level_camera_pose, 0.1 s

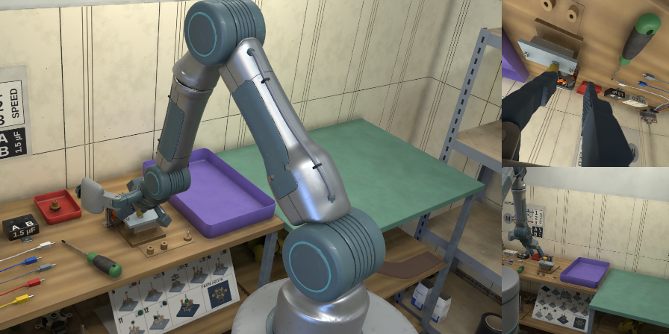R -214 807 1162, -46 73 50, -73 1 -68, 46. Camera 930, 6 48 87, 99 -12 0
R446702540454573550427501432046

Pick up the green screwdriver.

R442706530448570548432500426046
